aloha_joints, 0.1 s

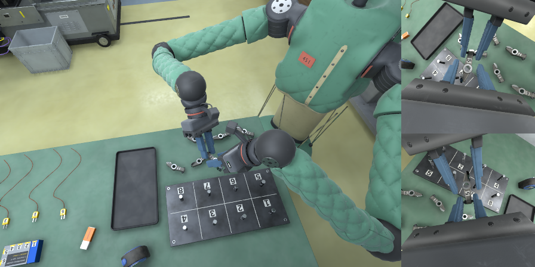R joints 66 42 -52 119 -99 74 -27, 723 -44 136, 28 62 -73, 94 -1 35, 23. L joints 62 30 -45 117 -107 87 -26, 724 -9 138, 27 -57 -78, -94 3 -34, 42. Torso joints 524. Camera 938 152 723, -36 -38 -85, -71 70 -1
[1.077, 0.527, -0.790, 2.042, -1.869, 1.517, -0.460, 0.38, 1.153, 0.726, -0.907, 2.077, -1.737, 1.295, -0.473, 0.21, 0.524]

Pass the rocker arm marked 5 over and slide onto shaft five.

[1.077, 0.528, -0.791, 2.043, -1.870, 1.513, -0.472, 0.02, 1.153, 0.726, -0.907, 2.077, -1.736, 1.294, -0.474, 0.00, 0.524]
